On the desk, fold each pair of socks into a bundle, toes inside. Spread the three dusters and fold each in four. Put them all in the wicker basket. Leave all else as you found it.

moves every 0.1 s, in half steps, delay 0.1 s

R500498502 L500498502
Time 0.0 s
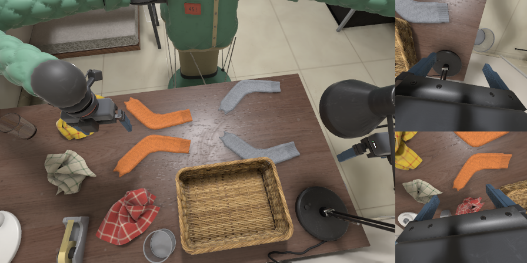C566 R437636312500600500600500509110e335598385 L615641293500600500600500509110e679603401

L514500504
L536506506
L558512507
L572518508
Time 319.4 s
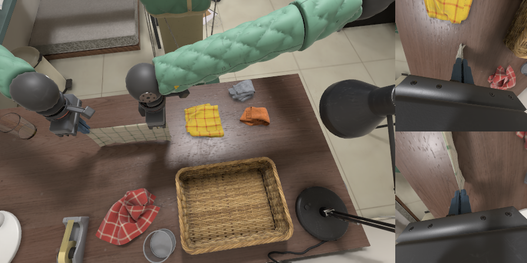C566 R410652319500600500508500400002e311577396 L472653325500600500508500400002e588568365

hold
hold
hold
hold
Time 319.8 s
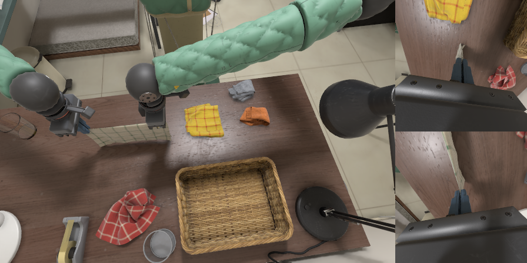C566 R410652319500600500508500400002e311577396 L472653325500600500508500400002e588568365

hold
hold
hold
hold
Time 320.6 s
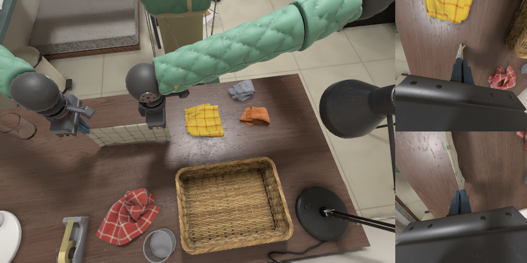C566 R410652319500600500508500400002e311577396 L472653325500600500508500400002e588568365

hold
hold
R507496493498498500500 L507496493
R512494481 L510494481498498502500
R516494470498500500500 L516494470496498502500
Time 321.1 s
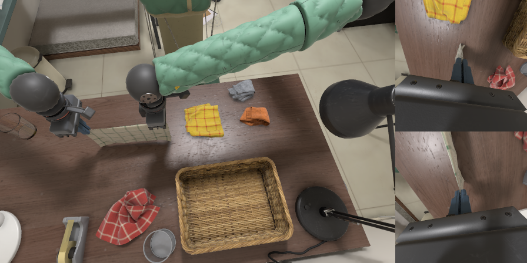C566 R411652317501600500509499400002e312577394 L473652323500600500509500400002e589568365

R516496464496500500500 L518496464496500500500e491506495
R517496460494500501500 L519496458496500500500e491506495
R517496456 L517498456494500499500e491508495
R517506454494500499500 L517506454494500499500e487516492
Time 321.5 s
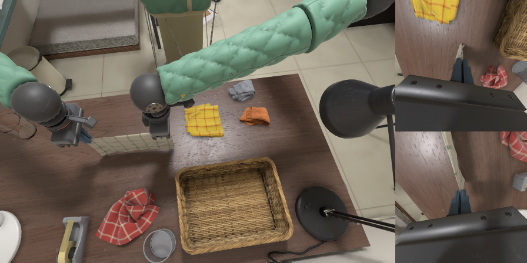C566 R414652308500600497509497400002e317576389 L476652313500600497509497400002e589568365

R515514453492500499500 L515514453494500499500e483522490
R512522463490500499500 L512522461492500499500e489522493
R508526479488500499500 L508526481488500501500
R503528508484500498500 L503526508482500500500
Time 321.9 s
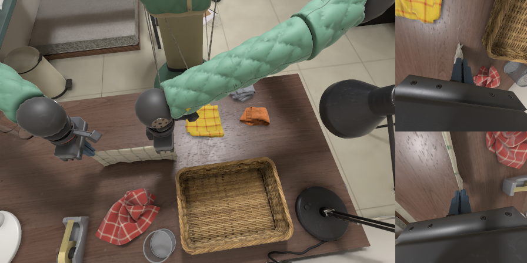C566 R417657300501600491509491401002e320578385 L478657305501600491509491401002e588570365

R498526532478500500500 L498526532478500498500
R497522542476500499500 L497522542476500497500
R497524540476500497500 L497524540476500497500
R500526538476500497500 L500526538476500499500
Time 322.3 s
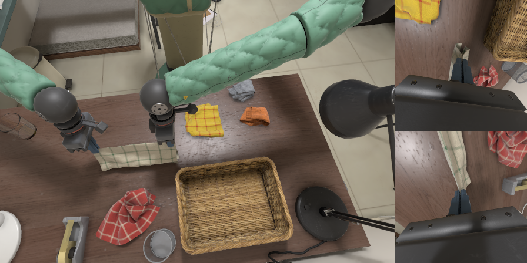C566 R416663307502597475508475404002e314582392 L478663312502597475508475404002e590570366

R498528536476500497500 L498528536476500499500e491510495
R500526536478498498500 L498528536478500498500e491506495
R498526538478498498500 L498526538478500498500
R498526538478500500500e486522521 L500526536478500498500e493516493
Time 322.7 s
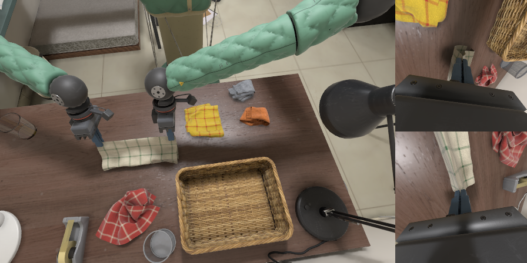C566 R415670314504591459508459409002e308587399 L477669320503591459508459409002e590571365

R498526536476500499500 L500526536478500498500e483524490
R500528534478500498500 L498528534478500498500e483530490
R500532534478500498500 L498534534478500498500e483538490
R500528532480500498500 L498530532480500500500e479532490
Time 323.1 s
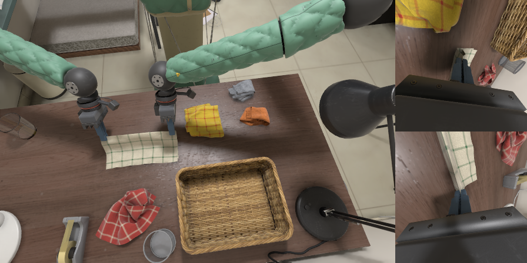C566 R415676321505583445507445417002e304592405 L476676327505584445507445417002e587575364

R499530530482500498500 L499530530482500498500
R499530530486500498500 L499532530484500498500
R499532526488500499500 L499534528488500499500
R500524520490500499500 L500522520490500499500
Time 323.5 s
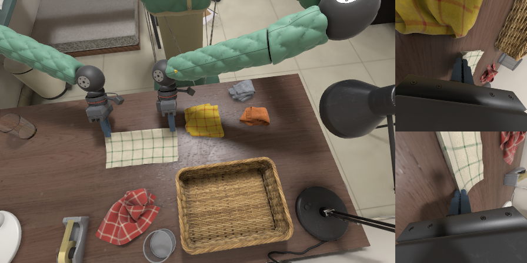C566 R414683327506577436506436423002e302597409 L476683333506577436506436424002e584581362

R500518516492500501500 L500518516492500499500
R501508510494500501500 L501508508
hold
hold
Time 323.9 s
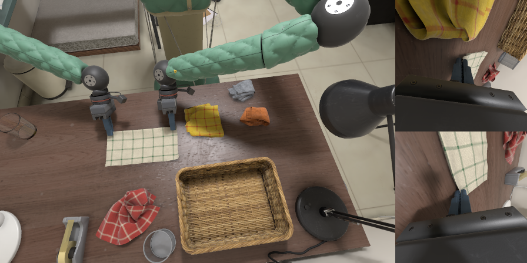C566 R414686329506574433507433426002e302599409 L476686335506575434506433426002e582584361

L502498502
hold
hold
R500498500
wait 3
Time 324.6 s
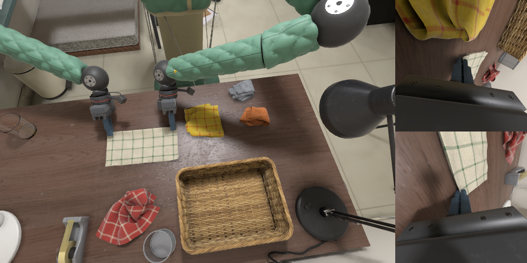C566 R414686329506574433507433426002e302599410 L476686335506575434506433426002e582584361

R502494496500500500510 L502496496498500502510
R501494492500500500511 L503494492498500500511
R503492490 L503492490500500500500
R503492492500500500510 L501492492500500500510
R503490494 L503490494
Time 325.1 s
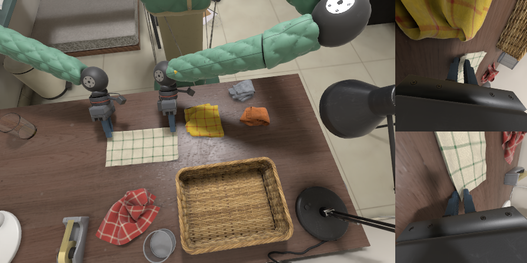C566 R414685327506574433507433426021e302599409 L476685333506574433506433426022e583583362

R502492498500500500507 L502490498500500500507
R502488500502500500500 L502488502502500500500
R501490510506500501500 L501490508506500501500
R499488526512500501500 L499490524512500501500
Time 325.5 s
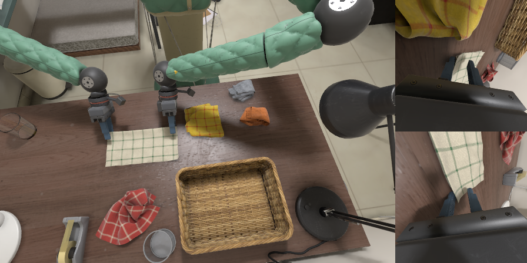C566 R414684326506575434507434425030e302598409 L476684332506575434506434425031e584582362

R497488540518500502500 L497490540518500502500
R498484536522500502500e502494500 L498486536522500502500e506490503
R500480522524500503500e505476489 L499480524524500503500e509484505
R502474514524500503500 L500474516524500503500e513480506
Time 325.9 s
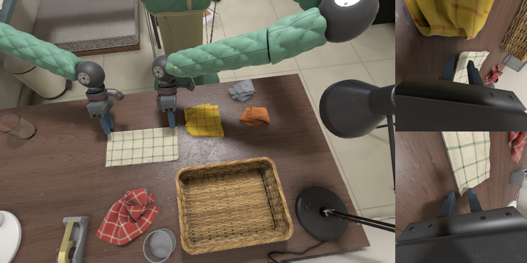C566 R413681333505583445507445417030e301594410 L475681339505583445507445417031e586579363

R503468510524500503500 L501468512524500503500
R501470510520500502500 L501468508520500502500
R499474508514500502500 L499474506514500502500
R500482504508500501500 L500484504508500501500
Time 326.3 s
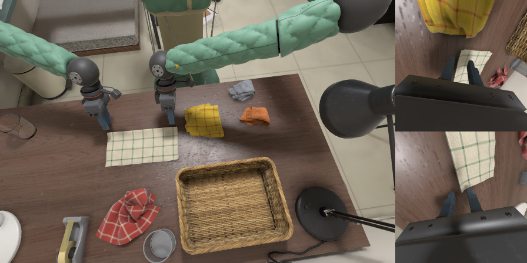C566 R414676335504591459508458409030e302589408 L475676341503591459508459409031e589575364

hold
hold
L504498502
hold
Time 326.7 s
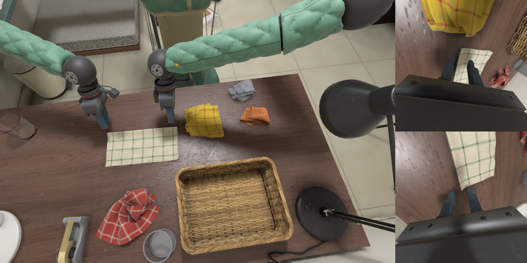C566 R413675335503592461508461408030e302589408 L475675341503592461508461408031e590575365

L502498502
hold
R502496504
hold
hold
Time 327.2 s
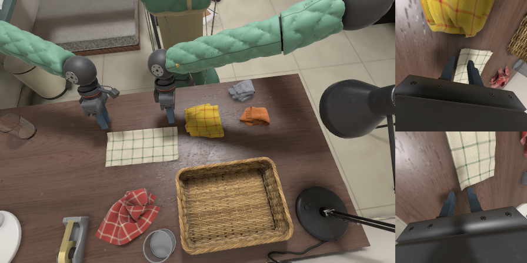C566 R413675335503592461508461408030e302589408 L475675341503592461508461408031e590575365

hold
R506494499502494502500 L506492503502500500500
R509492495504486504503 L510488503504500500503
R513488491507478507500 L514482504506500501500
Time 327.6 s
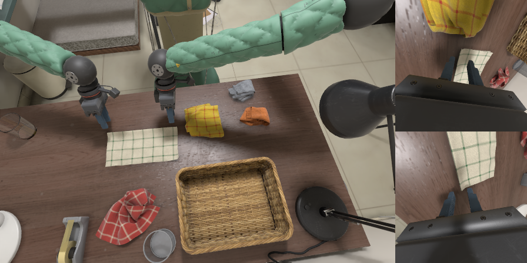C566 R414674335504593462513462408030e303588407 L476674341503593462508462408031e591574365

R515486490509472507504 L518480504508500501500
R519486488509468509500 L522478504510500501500
R520486486509468511500 L526478503510500501500
R522486486511466511500 L528478503510500501500
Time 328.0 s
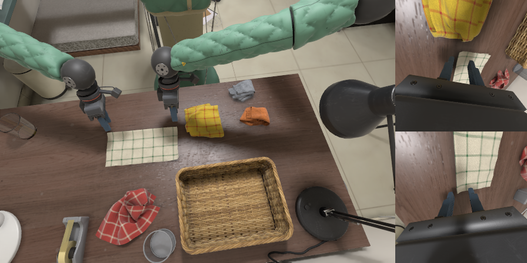C566 R418672332505595470536470412034e306586402 L480670341503595469508468405034e596572368

R522488486511466511503 L528480503510500501504
R521490488511466509500e529482457 L530480503510500501500e526490515
R523490489509466509500 L532480504510500501500
R523492489509466511500 L534482504510500501500
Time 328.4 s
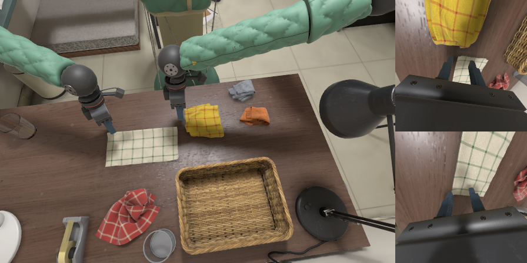C566 R422670328505598479559480422037e311582395 L486666341502597476508476403038e603569371

R525494489511466511504 L534484504510500501503
R528496487511464509500 L536484502510500501500
R528496487509464509500 L538486502510500499500
R527498489505464507500e539492460 L540488503510500499500
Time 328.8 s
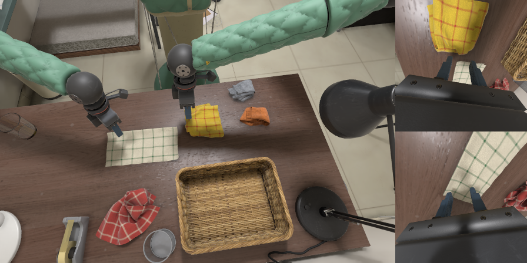C566 R427670325502599487578490439041e318580387 L494663342501599483508483402041e610568376

R528498487506464505505 L542486501508500501500
R532498487506464503500 L544486501508500501500e534498522
R534500488506464503500 L546488501508498501503e530498521
R536500488506464503500 L548488499508498501500
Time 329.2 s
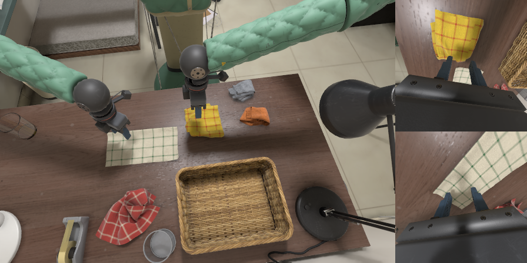C566 R434670322502600492592495462046e324578381 L503661341501599489509489401041e617566381

R535502490506464503505 L550490500508500501500
R538504488506464503500 L554490500508500501500
R538504488506464503500 L552492502508500501500
R537504490506466503500 L552492500508500501500e531504526
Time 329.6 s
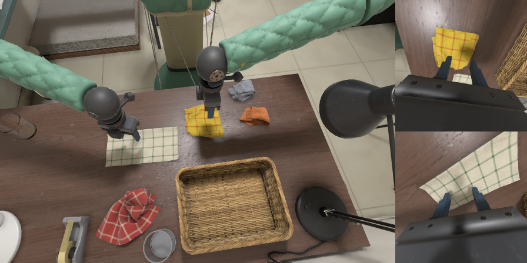C566 R441672319502600497599498488051e332579374 L514660341500600495509495401044e626567388

R535506492504468502503 L548492499508500501500e524504521
R529506493504474502500 L542494501e520502518
R521504496502482502500 L532496502504500500500e513508512
R512500499500490502500 L518496502
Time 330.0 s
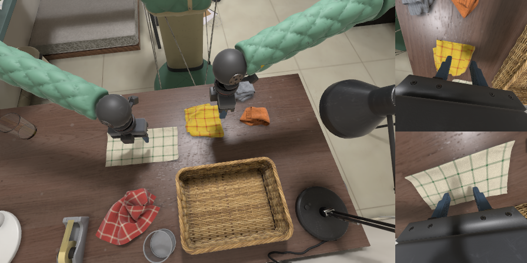C566 R447674318500600500600500507054e338579369 L523659341500600500509500400044e632567393

R504498500500496500500
hold
hold
hold
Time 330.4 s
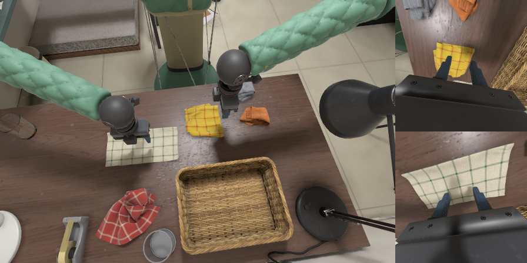C566 R448674317500600500600500509054e339579369 L523659341500600500509500400044e632567394

hold
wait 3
R498504504
R498514504
R500522504
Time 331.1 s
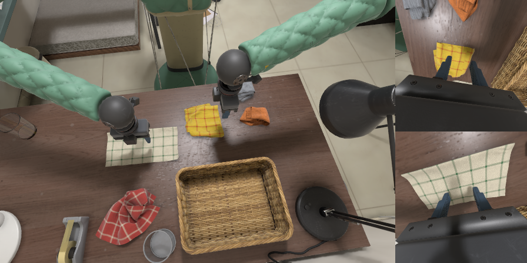C566 R448675318500600500600500508054e338580369 L523659341500600500509500400044e632567394

R500526504
R500530504e511516491
R500534504e517518488
R500532502
